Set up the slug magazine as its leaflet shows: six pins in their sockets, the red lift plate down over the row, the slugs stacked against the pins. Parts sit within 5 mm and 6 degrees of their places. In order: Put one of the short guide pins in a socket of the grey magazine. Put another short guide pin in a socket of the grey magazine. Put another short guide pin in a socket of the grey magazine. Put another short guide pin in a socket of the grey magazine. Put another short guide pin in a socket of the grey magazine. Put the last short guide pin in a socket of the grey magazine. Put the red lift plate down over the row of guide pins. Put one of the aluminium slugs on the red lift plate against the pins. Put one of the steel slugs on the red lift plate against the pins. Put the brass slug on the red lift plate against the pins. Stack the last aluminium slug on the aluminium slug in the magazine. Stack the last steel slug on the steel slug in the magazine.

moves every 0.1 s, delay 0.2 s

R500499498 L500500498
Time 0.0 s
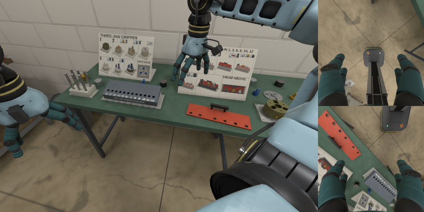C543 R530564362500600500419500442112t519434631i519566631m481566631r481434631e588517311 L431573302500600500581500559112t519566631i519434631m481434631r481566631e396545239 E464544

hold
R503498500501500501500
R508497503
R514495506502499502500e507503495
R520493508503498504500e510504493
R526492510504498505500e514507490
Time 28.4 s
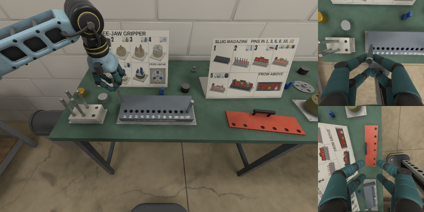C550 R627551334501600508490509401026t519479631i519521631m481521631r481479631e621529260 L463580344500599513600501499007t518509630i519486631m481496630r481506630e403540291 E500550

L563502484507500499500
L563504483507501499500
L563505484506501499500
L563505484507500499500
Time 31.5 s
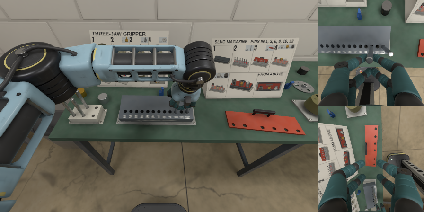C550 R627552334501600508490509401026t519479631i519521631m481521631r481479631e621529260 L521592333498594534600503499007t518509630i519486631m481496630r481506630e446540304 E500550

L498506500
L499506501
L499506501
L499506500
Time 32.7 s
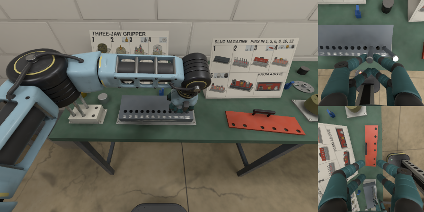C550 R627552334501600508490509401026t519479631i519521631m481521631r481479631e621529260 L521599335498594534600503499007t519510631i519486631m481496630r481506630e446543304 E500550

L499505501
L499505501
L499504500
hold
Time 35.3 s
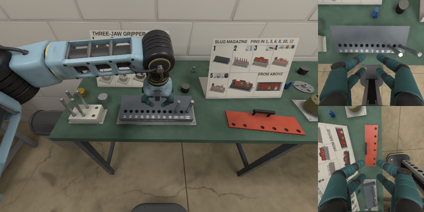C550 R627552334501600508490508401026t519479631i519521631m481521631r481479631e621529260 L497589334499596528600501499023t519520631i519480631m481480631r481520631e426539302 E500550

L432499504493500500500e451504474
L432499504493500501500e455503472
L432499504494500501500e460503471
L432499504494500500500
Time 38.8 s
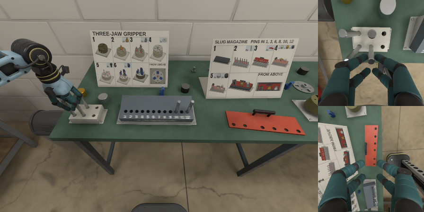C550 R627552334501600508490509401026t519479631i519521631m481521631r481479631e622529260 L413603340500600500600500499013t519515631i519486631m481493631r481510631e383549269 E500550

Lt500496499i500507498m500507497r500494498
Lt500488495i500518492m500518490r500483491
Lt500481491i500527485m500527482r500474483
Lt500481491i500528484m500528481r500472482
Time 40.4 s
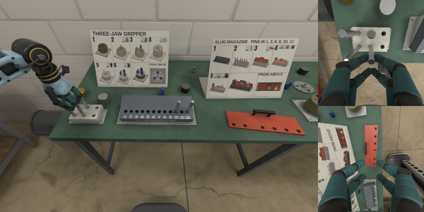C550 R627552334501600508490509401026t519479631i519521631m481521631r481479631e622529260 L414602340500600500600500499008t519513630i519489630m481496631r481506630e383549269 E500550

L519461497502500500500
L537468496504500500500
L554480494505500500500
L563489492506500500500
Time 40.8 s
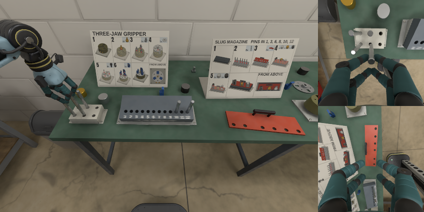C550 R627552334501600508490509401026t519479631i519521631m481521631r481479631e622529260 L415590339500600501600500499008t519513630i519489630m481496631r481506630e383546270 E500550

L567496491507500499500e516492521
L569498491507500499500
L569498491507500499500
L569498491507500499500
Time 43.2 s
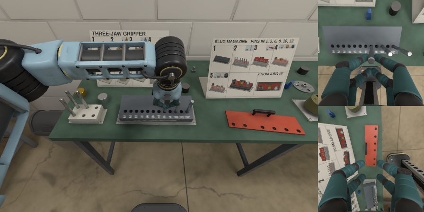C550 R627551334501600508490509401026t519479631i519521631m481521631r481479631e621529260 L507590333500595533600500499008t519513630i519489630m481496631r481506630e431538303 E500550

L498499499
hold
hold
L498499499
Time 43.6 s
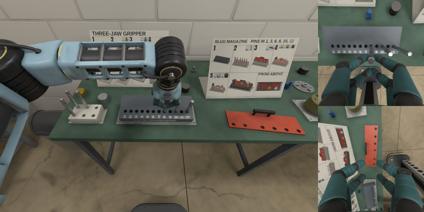C550 R627551334501600508490509401026t519479631i519521631m481521631r481479631e621529260 L507590333500595533600500499008t519513630i519489630m481496631r481506630e431538303 E500550

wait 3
L499500499
L499502499
L500504500501500501500
L500506500
L500506500
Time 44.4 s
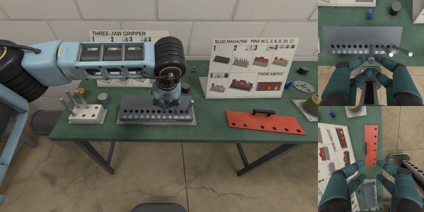C550 R627551334501600508490509401026t519479631i519521631m481521631r481479631e621529260 L507590333500595533600500499008t519513630i519489630m481496631r481506630e431538303 E500550

L499506500
L499506500
L499506500
L499505500
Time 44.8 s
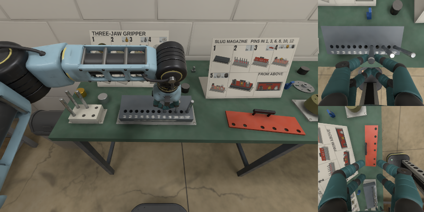C550 R627551334501600508490509401026t519479631i519521631m481521631r481479631e621529260 L507593334499594533600501499008t519513630i519489630m481496631r481506630e432539303 E500550

L499505501
L499506501
L499506500t500483492i500528483
L499506500
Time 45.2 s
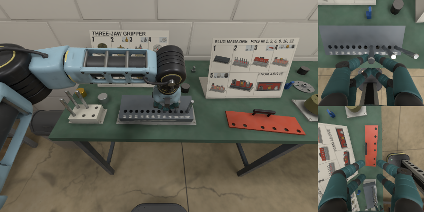C550 R627551334501600508490509401026t519479631i519521631m481521631r481479631e621529260 L507595334499594533600501499008t519513630i519489630m481496631r481506630e432540303 E500550

L499506500
L499506501
L499505501
L499505501
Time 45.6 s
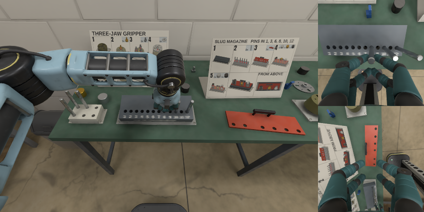C550 R627551334501600508490509401026t519479631i519521631m481521631r481479631e621529260 L507598335499594533600501499008t519513630i519489630m481496631r481506630e432541303 E500550

L499505500
L499506500
L499506500
L498505500
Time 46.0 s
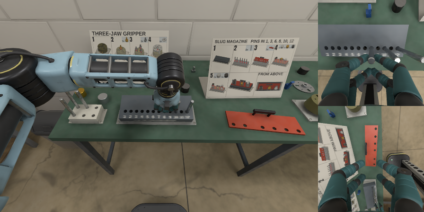C550 R627551334501600508490509401026t519479631i519521631m481521631r481479631e621529260 L507600335499594533600501499008t519513630i519489630m481496631r481506630e432542303 E500550

hold
hold
L499499499
hold
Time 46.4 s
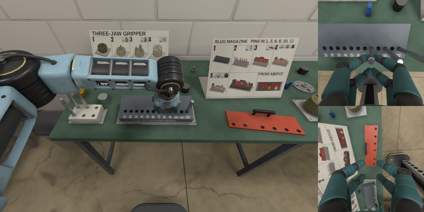C550 R627551334501600508490509401026t519479631i519521631m481521631r481479631e621529260 L507602336499594533600501499008t519513630i519489630m481496631r481506630e432543303 E500550

hold
L499500499t500491497i500515493m500515492r500486493
Lt500499500i500499500m500499500r500499500
Lt500502500i500498500m500498500r500502500
Lt500504500i500496500m500496500r500504500
Lt500508500i500493500m500488500r500511500
Lt500509500i500492500m500487500r500511500
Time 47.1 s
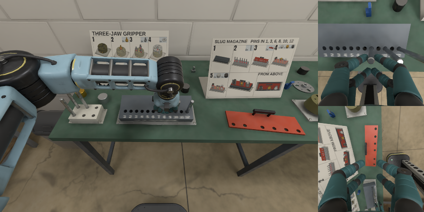C550 R627551334501600509490509401026t519479631i519521631m481521631r481479631e621529260 L507602336499594533600501499012t519514630i519486631m481494631r481508631e432543304 E500550

Lt500503500i500496500
hold
L499492497r500502500
L499480493t500499501
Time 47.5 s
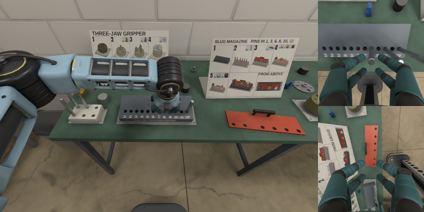C550 R627551334501600508490509401026t519479631i519521631m481521631r481479631e621529260 L507602336499594533600501499026t519522630i519480631m481482631r481518631e432543304 E500550

L492469491499500500500
L480463492498500500500
L465467497496500500500
L449478504495500500500
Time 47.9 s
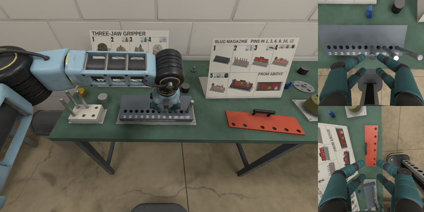C550 R627551334501600508490509401026t519479631i519521631m481521631r481479631e621529260 L506595334500594533600501499024t519520631i519480631m481480631r481520631e431541303 E500550

L439490510494500500500
L435496513493500500500
L434499513493500500500
L434499513493499501500
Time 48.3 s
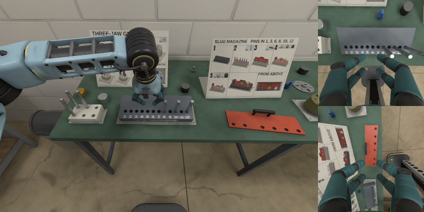C550 R627551334501600508490509401026t519479631i519521631m481521631r481479631e621529260 L490588336500596528600500498024t519520631i519480631m481480631r481520631e418539299 E500550

L434499512493499501500
L434498512493499501500
L434499512493500500500
L434499513493500500500e475501478
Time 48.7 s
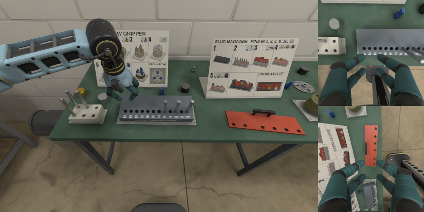C550 R627551334501600508490509401026t519479631i519521631m481521631r481479631e621529260 L468588340500598520600500499024t519520631i519480631m481480631r481520631e403541292 E500550

L434499513493500500500e480501481
L434498513494500501500
L435499512494500501500
L435499512494500501500
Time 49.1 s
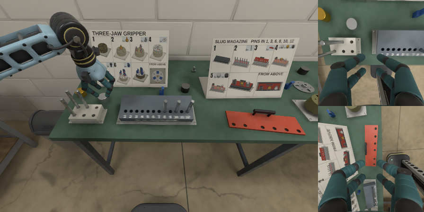C550 R627551334501600508490509401026t519479631i519521631m481521631r481479631e622529260 L446588345501599511600499499024t519520631i519480631m481480631r481520631e394542284 E500550

L436501512494499501500
L439505512494499501500
L451515509495500501500
L470527505
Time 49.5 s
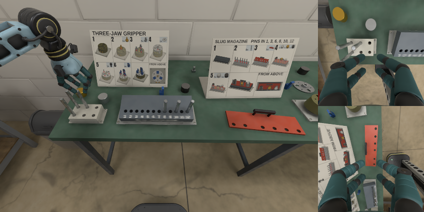C550 R627551334501600509490509401026t519479631i519521631m481521631r481479631e622529260 L424588349501600504600499499024t519520631i519480631m481480631r481520631e390544279 E500550

L486533502499500501500
L496532500
L499526499
L500518498
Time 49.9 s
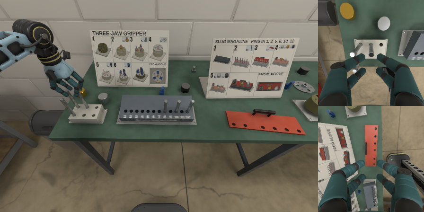C550 R627551334501600509490509401026t519479631i519521631m481521631r481479631e622529260 L413596351500600500600500499024t519520631i519480631m481480631r481520631e389546279 E500550

L500510499
hold
hold
L500500499i500500501
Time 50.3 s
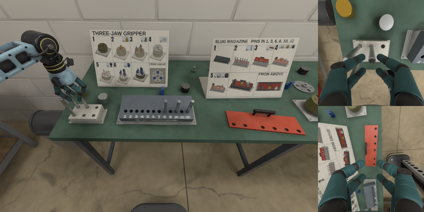C550 R627551334501600508490509401026t519479631i519521631m481521631r481479631e622529260 L413602351500600500600500499024t519520631i519480631m481480631r481520631e389549278 E500550

hold
hold
hold
hold
L501500499
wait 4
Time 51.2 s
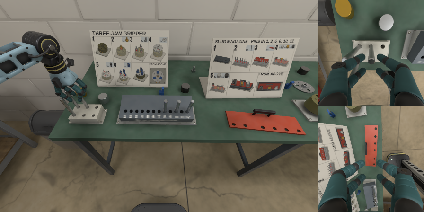C550 R627551334501600508490509401026t519479631i519521631m481521631r481479631e622529260 L414603352500600500600500499024t519520631i519480631m481480631r481520631e389549279 E500550

L500499499t500494500i500506500m500505500r500495500
hold
Lt500494500i500506500m500505500r500495500
Lt500494500i500506500m500505500r500495500
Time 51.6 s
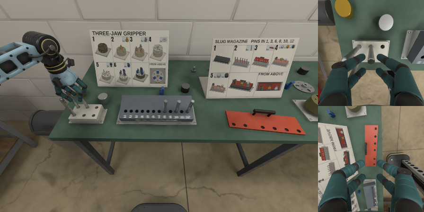C550 R627551334501600508490509401026t519479631i519521631m481521631r481479631e622529260 L414603352500600500600500499022t519519631i519481632m481481631r481519631e389549279 E500550

Lt500494500i500506500m500505500r500495500
Lt500499499i500501499m500505500r500495500
Lt500500499m500505500r500495500
Lm500505500r500495500
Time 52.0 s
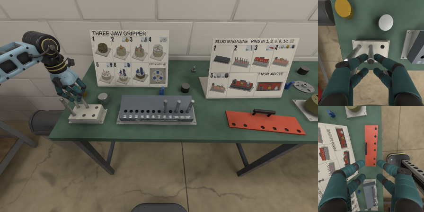C550 R627551334501600508490509401026t519479631i519521631m481521631r481479631e622529260 L414603352500600500600500499011t519513632i519486632m481487631r481513631e389549279 E500550

Lm500505500r500495500
Lt500498499i500503499m500501499r500499499
Lt500491496i500514494m500511494r500489494
Lt500484492i500524488m500521487r500479487
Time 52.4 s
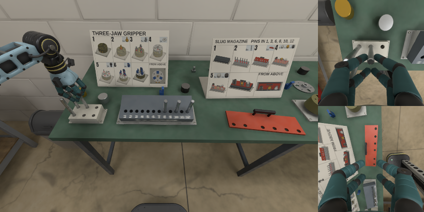C550 R627551334501600508490509401026t519479631i519521631m481521631r481479631e622529260 L414603352500600500600500499012t519514631i519485631m481493631r481507631e389549279 E500550

Lt500480490i500530483m500527483r500474483
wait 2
Lt500482491m500525484
L500497499
L500488499
L500477499
L500465498
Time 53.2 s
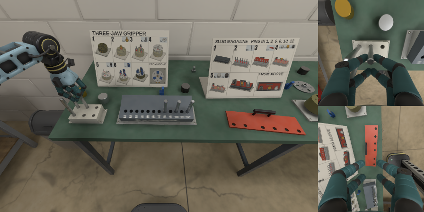C550 R627551334501600508490509401026t519479631i519521631m481521631r481479631e622529260 L414603352500600500600500499008t519511630i519487631m481495630r481505629e389549279 E500550

L503458497e503483501
L518460494502500500500
L536468489504500500500
L553480485506500500500
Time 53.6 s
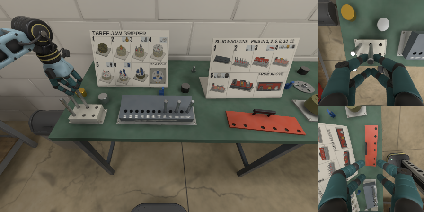C550 R627551334501600508490509401026t519479631i519521631m481521631r481479631e622529260 L414591351500600500600500499008t519511630i519487631m481495630r481505629e389546279 E500550

L562489482507500500500
L567495481508500499500
L568497481508500499500
L568498481508500499500
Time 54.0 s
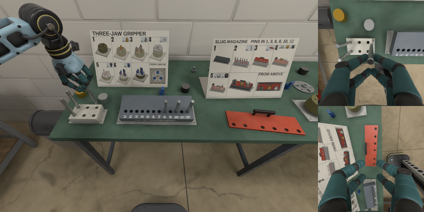C550 R627551334501600508490509401026t519479631i519521631m481521631r481479631e622529260 L432585347499600508600501499008t519511630i519487631m481495630r481505629e390542279 E500550

L568498481508500499500
L568498480508500499500e524492521
L568498480508500499500e529490523
L568498480508501499500e534489524
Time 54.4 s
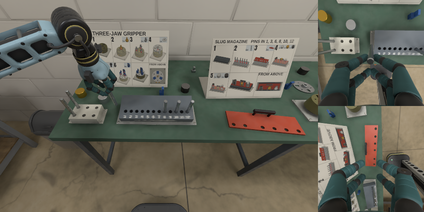C550 R627551334501600508490509401026t519479631i519521631m481521631r481479631e622529260 L455584341499598517600501499008t519511630i519487631m481495630r481505629e395541284 E500550

L568498481508501499500
L566500482507501499500
L561502484507500499500
L545510489505500499500
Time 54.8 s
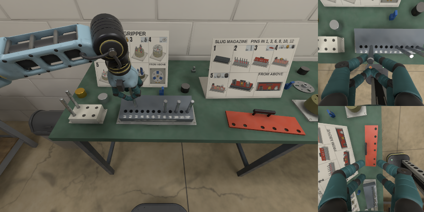C550 R627551334501600508490509401026t519479631i519521631m481521631r481479631e621529260 L479584336499596527600501499008t519511630i519487631m481495630r481505629e406538292 E500550

L528517495504500498500
L512517500
L504512501
L500506500
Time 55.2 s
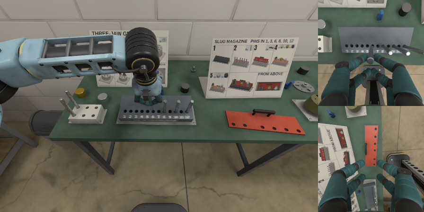C550 R627551334501600508490509401026t519479631i519521631m481521631r481479631e621529260 L493587333500595532600501499008t519511630i519487631m481495630r481505629e418537299 E500550

hold
hold
hold
hold
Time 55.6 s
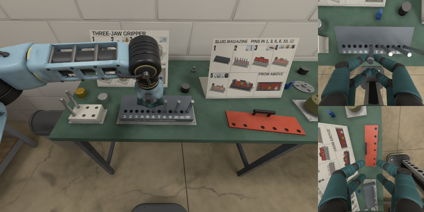C550 R627551334501600508490509401026t519479631i519521631m481521631r481479631e621529260 L494590333501595532600500499008t519511630i519487631m481495630r481505629e419538299 E500550

hold
hold
hold
L498498499
hold
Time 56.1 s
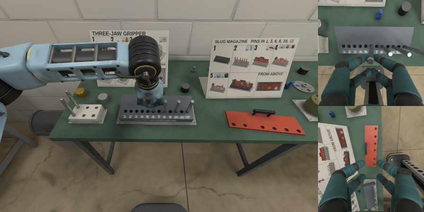C550 R627551334501600508490509401026t519479631i519521631m481521631r481479631e621529260 L494590333501595532600500499008t519511630i519487631m481495630r481505629e419538299 E500550

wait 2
L499500499
L500501499501500501500
L500503499501500502500
L500505499501499503500
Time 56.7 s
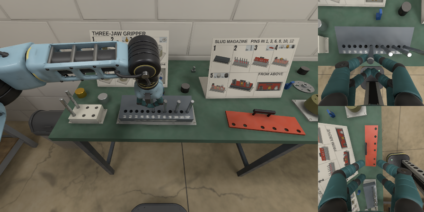C550 R627551334501600508490509401026t519479631i519521631m481521631r481479631e621529260 L494590333501595532600500499008t519511630i519487631m481495630r481505629e419538299 E500550

L500506500
L500506500
L499505500
L499505500
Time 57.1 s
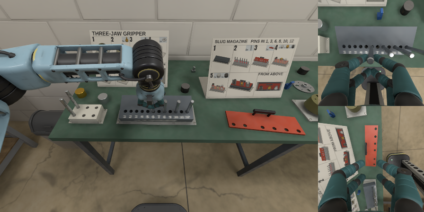C550 R627551334501600508490509401026t519479631i519521631m481521631r481479631e621529260 L495592334498594533600503500008t519511630i519487631m481495630r481505629e420539300 E500550

L499505500
L499505501
L499505501
L499505501
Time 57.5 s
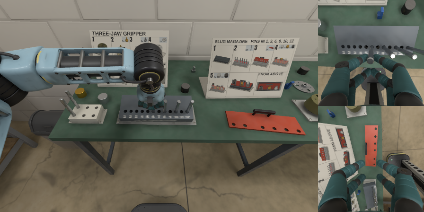C550 R627551334501600508490509401026t519479631i519521631m481521631r481479631e621529260 L495594334498594533600503500008t519511630i519487631m481495630r481505629e421540300 E500550

L499506500
L498506500
L498505500t500483492i500530483
L499505500
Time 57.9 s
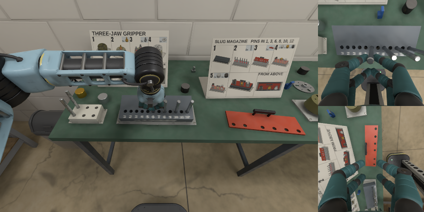C550 R627551334501600508490509401026t519479631i519521631m481521631r481479631e621529260 L495596335498594533600503500008t519511630i519487631m481495630r481505629e421541300 E500550

L499505501
L499506501
L499505501
L499505500
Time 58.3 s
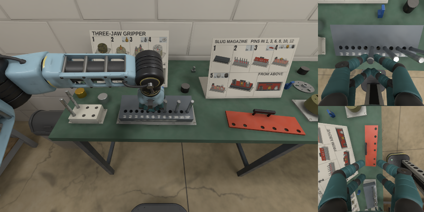C550 R627551334501600508490509401026t519479631i519521631m481521631r481479631e621529260 L495598335498594533600503500007t519511630i519488631m481495630r481505629e421542301 E500550

L499505500
L499506500
L499505500
L499503500
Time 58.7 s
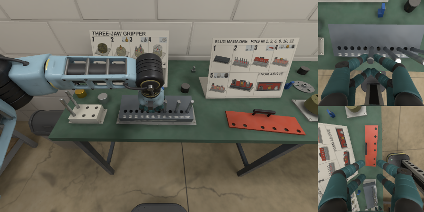C550 R627551334501600508490509401026t519479631i519521631m481521631r481479631e621529260 L495601336498594533600503500007t519511630i519488631m481495630r481505629e421543301 E500550

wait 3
L499500499t500491497i500516493m500513493r500487493
Lt500501500i500501500m500501500r500501500
Lt500502500i500498500m500498500r500502500
Lt500504500i500496500m500496500r500504500
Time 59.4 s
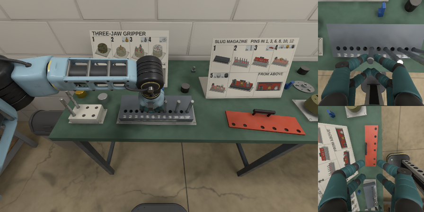C550 R627551334501600508490509401026t519479631i519521631m481521631r481479631e621529260 L495602336498594533600503500008t519512630i519487631m481495630r481505630e421543301 E500550

Lt500507500i500493500m500489500r500510500
Lt500508501i500493500m500489501r500510501
Lt500504500i500497500m500490501r500509501
hold
